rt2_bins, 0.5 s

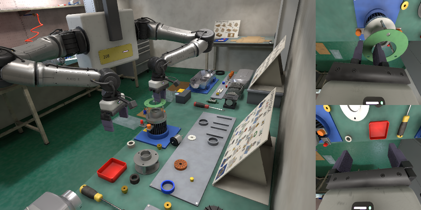R 401 -250 233, 0 0 -100, 38 -93 0, 94. L 336 54 199, -1 0 -100, 7 -100 0, 29. Base. Camera 1029 -589 637, -66 60 -45, 70 71 -8

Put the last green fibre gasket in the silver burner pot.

0 128 128 128 128 128 128 0 128 128 119 128 128 128 254 128 128 128
